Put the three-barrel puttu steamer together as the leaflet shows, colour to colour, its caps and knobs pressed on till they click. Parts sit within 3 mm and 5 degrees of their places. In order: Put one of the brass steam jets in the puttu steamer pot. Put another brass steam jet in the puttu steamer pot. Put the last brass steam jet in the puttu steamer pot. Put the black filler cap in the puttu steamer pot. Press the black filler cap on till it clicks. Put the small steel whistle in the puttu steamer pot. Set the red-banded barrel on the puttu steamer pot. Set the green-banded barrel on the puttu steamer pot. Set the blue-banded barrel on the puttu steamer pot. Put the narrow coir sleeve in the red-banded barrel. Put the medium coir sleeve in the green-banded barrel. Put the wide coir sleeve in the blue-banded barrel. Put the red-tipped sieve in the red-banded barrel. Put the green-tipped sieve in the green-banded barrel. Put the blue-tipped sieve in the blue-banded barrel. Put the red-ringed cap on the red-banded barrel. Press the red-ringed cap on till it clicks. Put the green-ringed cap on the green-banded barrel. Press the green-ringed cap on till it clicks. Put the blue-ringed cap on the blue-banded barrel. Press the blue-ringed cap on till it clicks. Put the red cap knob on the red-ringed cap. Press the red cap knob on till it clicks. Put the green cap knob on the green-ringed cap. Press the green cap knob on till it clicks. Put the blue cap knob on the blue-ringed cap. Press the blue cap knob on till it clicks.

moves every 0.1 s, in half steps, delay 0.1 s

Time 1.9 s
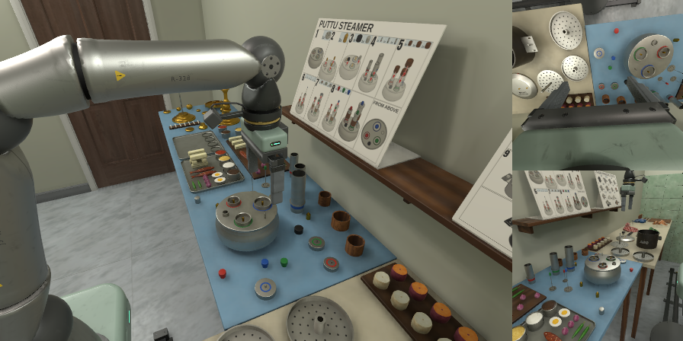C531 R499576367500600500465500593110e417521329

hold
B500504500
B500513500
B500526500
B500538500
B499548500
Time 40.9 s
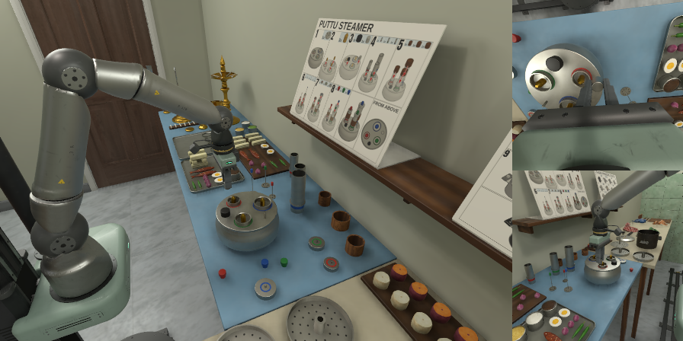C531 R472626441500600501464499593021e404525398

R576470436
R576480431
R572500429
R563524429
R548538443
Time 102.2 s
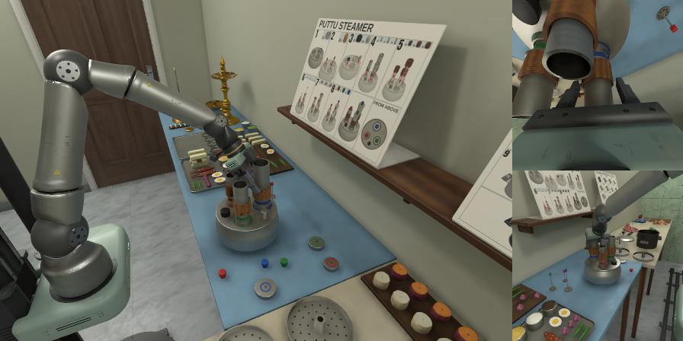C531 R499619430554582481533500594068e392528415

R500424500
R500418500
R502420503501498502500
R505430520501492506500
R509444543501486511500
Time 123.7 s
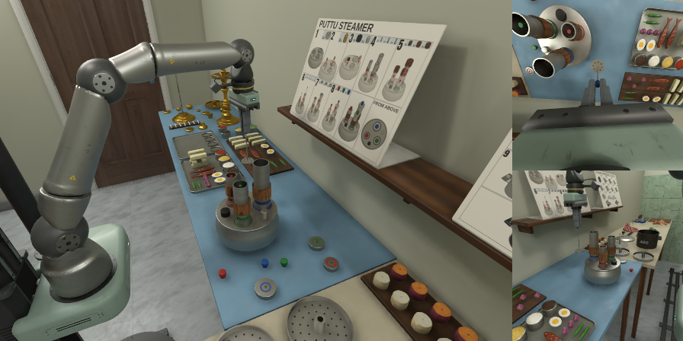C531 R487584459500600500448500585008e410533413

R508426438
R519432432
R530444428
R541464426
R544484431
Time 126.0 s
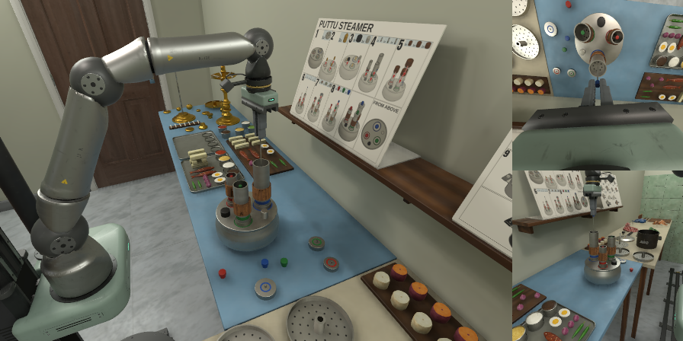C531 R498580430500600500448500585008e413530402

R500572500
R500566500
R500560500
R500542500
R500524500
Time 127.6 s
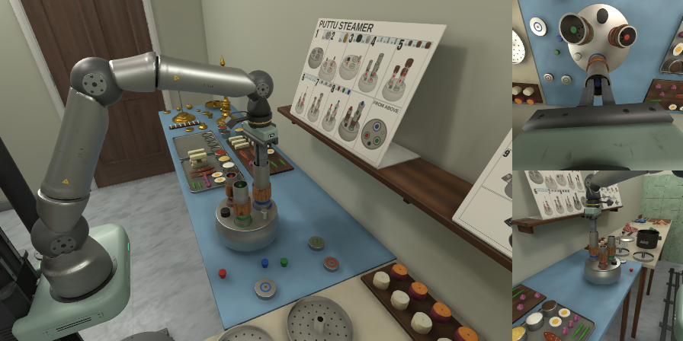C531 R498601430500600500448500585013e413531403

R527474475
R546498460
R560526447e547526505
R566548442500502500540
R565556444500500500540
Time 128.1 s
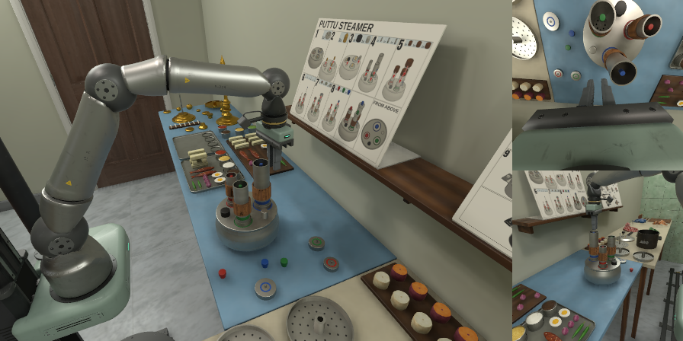C531 R510600420500600500448500586018e420534402

R564558443500500500528
R562562446
R560564447
R560564447
R560566447
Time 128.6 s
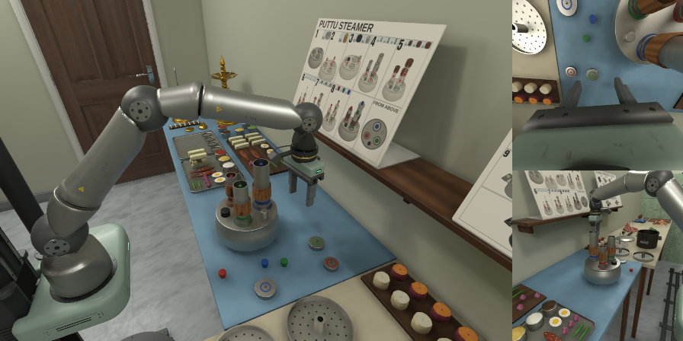C531 R527618405499600500448500586062e436545400

R557570451
R554574453
R550578455
R544582461
R535584468
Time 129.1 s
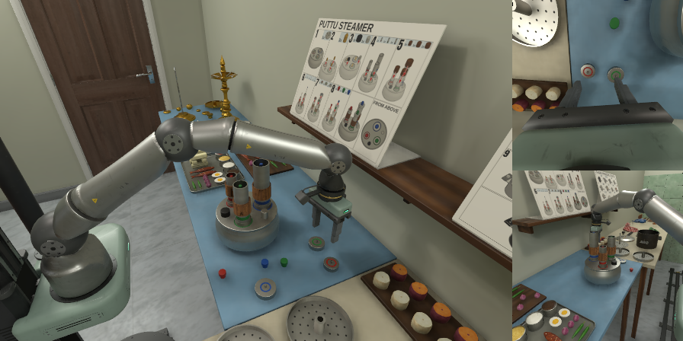C531 R542638391499600500449499586062e452562394

R525574479499502498500
R515554489
R504534495
R501516497
hold
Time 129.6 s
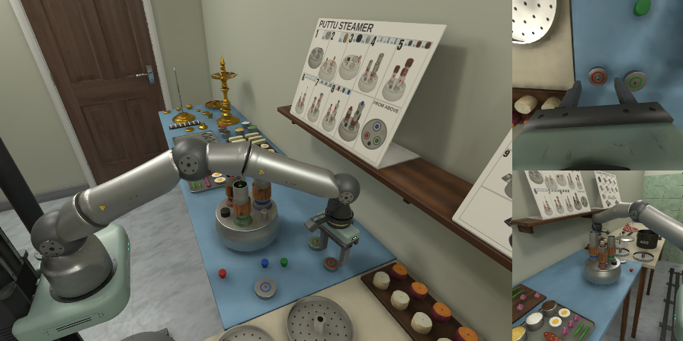C531 R546654387500600500449500586062e459573391

hold
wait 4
R499510503
R499520503500498500500
R499532503
R500538500
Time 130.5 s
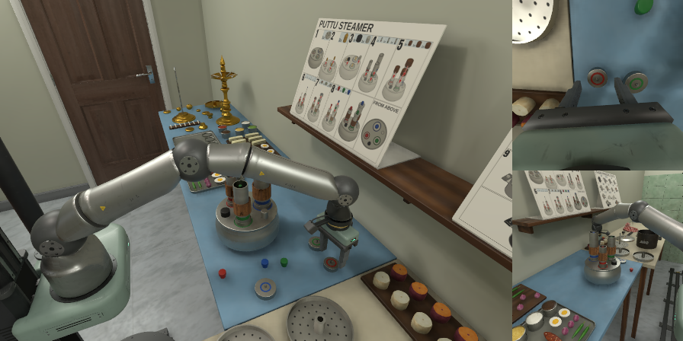C531 R546656387500600500449500586062e459574391

R500534500
R500522500
R500510500
hold
hold
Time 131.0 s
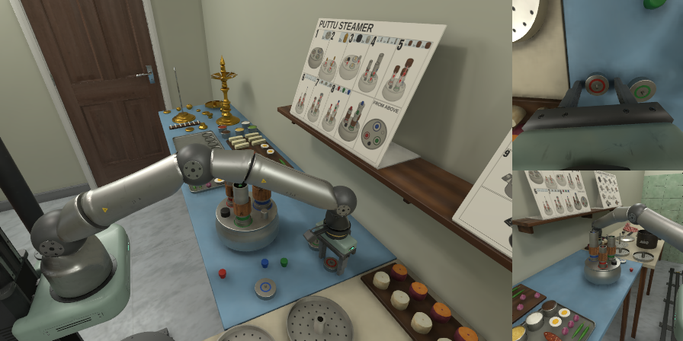C531 R546663387500600500448500586062e460577391

R500500500500500500460
R500500500500500500460
R500500500500500500460
R500500500500500500490
R500488500500500500490
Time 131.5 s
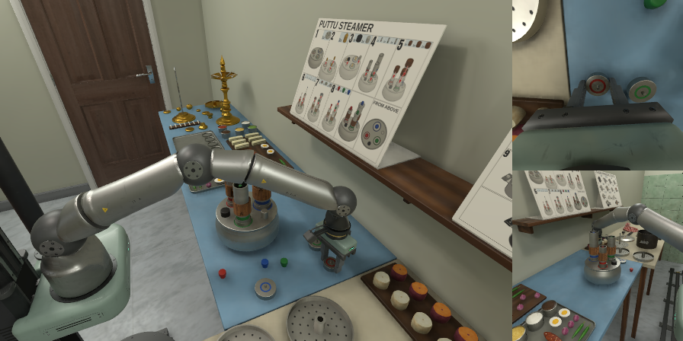C531 R546664387500600500448500586043e460577391

R500468500500500500490
R496440500
R488414502
R474400508
R463400512e460434514
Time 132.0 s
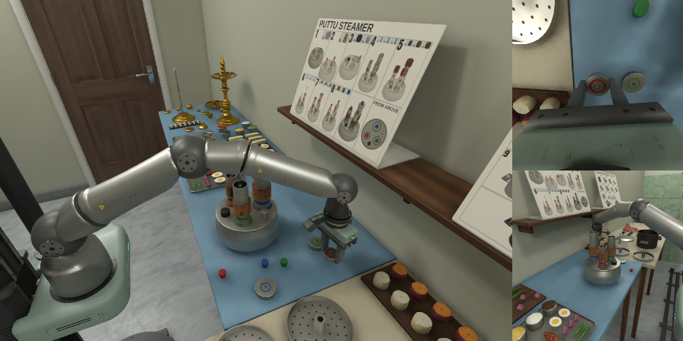C531 R545651388500600500448500586043e457570391

R453406515
R444412518
R435418519
R428426523
R422430524
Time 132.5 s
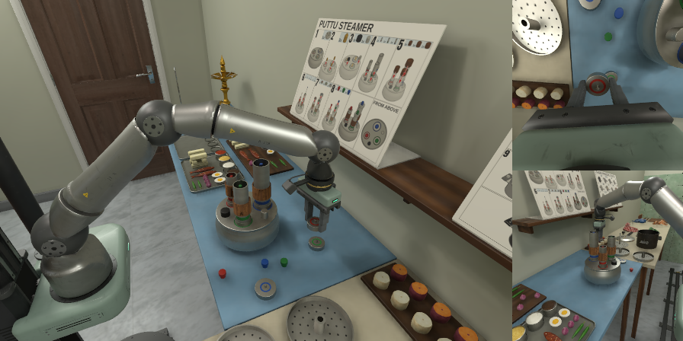C531 R531625392501600500448500586043e442550395

R420434525
R419440528
R418444533
R416446539
R416450543
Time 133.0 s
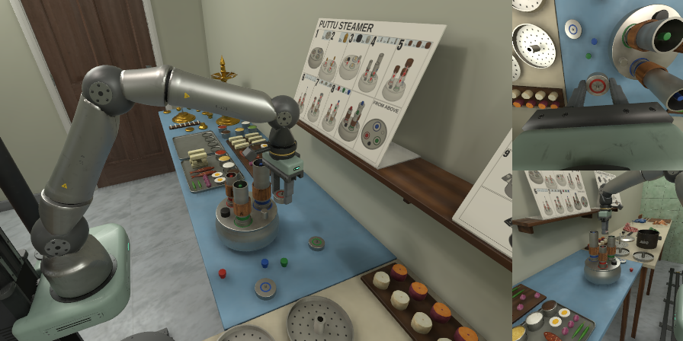C531 R509607400501600500448500586043e420532395

R420456553
R423464563
R429476573
R436490581
R442508584
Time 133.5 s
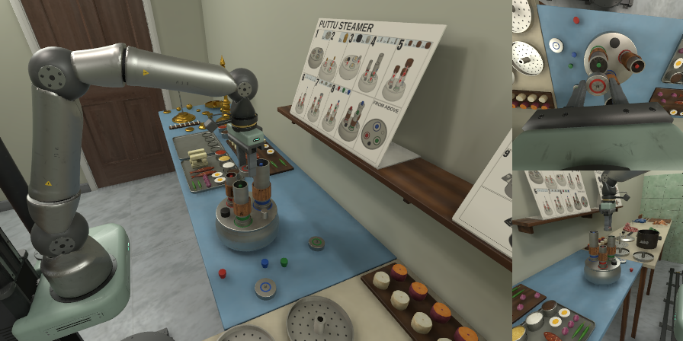C531 R487596416500600500448500586043e400524393

R449528580
R463540560
R481542532
R493534511
R498516504
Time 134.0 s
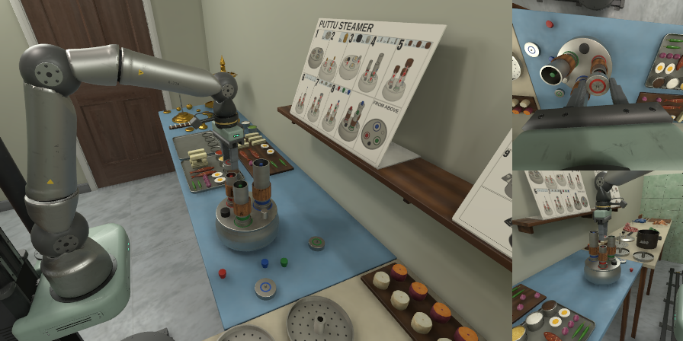C531 R475604434500600499449500586043e396523395

hold
R500500500
hold
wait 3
R502510499
R501518497
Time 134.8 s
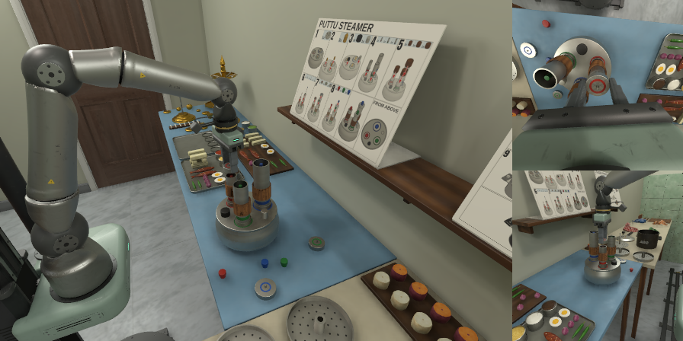C531 R475606435500600500448500586043e397523396

R499520498
R500518500
R500518500
R500516500
R500514500
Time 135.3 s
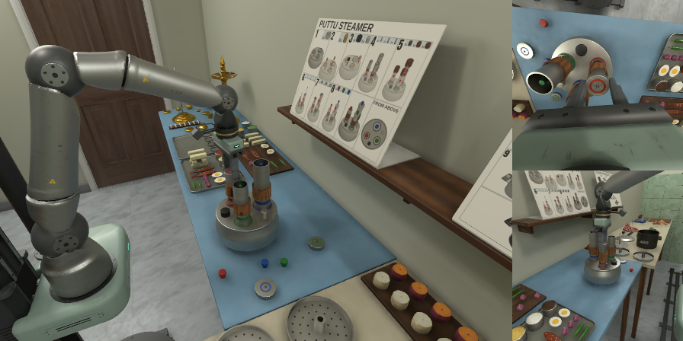C531 R475611434500600500448500586043e398523397

R500512500
R500508500
hold
hold
R500500500500500500510
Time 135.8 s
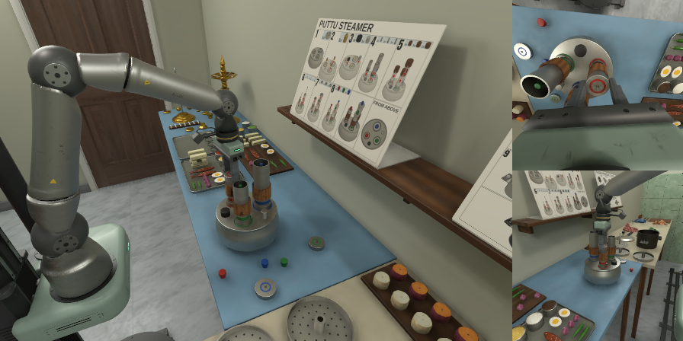C531 R475614434500600500448500586043e398524397

hold
hold
hold
R500498500
R500488500
R500478500
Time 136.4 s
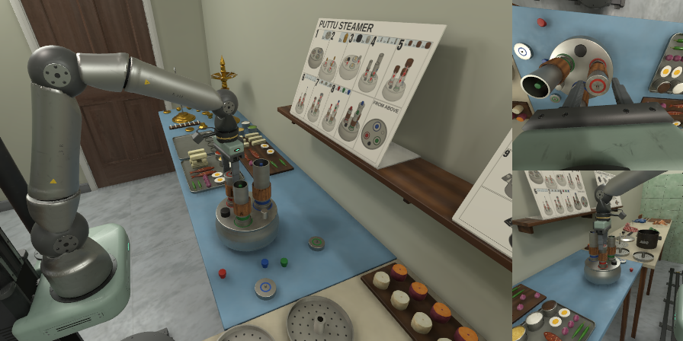C531 R475613434500600500448500586053e398524397

R500480500
R500486500
hold
hold
R500500500501500502460
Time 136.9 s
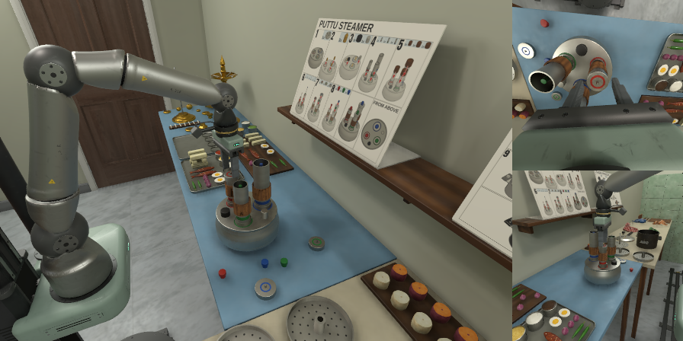C531 R475609434500600500448500586053e397523396

hold
R500500500500500500500
hold
R500502500
R500510500
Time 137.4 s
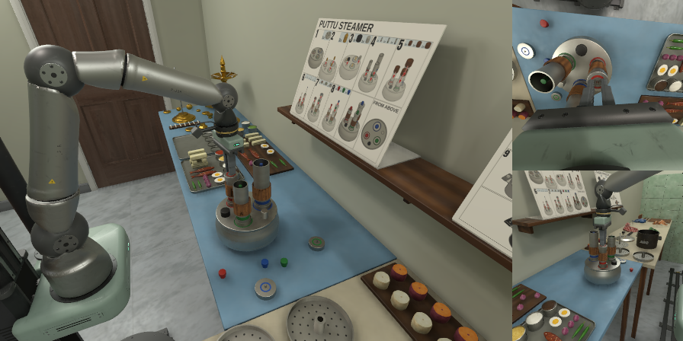C531 R475610434500600500448500586013e398523396

R500518500
R500520500
R500522500
R502528499
R502532499
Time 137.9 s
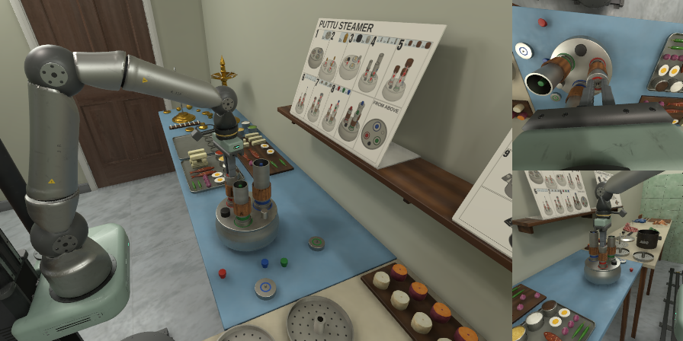C531 R475611434500600501448500586013e398523396

hold
R500534500
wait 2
R502514499
R502492496
R513468486500502500500
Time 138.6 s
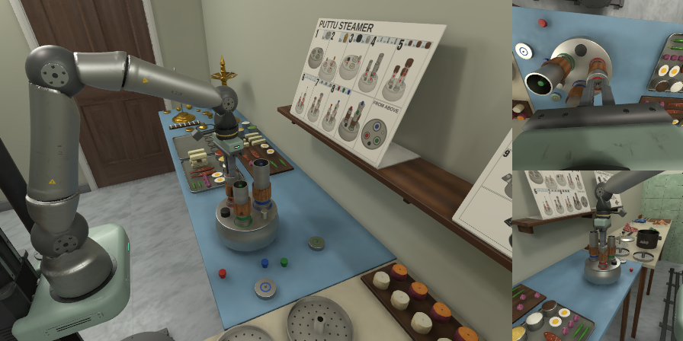C531 R475611434499600500448500586013e398524396

R523448471501504497500
R541456451501508497500
R559470434501510497500
R569490428502508499500
R572508433502508499540e544514512
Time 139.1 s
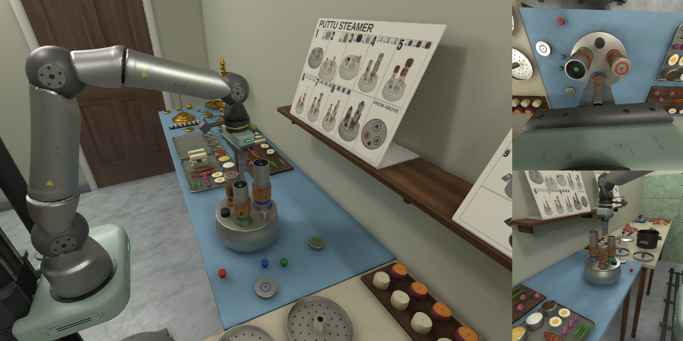C531 R486601422501600501454500589013e400524394

R576528443500508500540
R576544456500508500540
R576556468500508500516
R576564480497506499500
R575568490497506499500
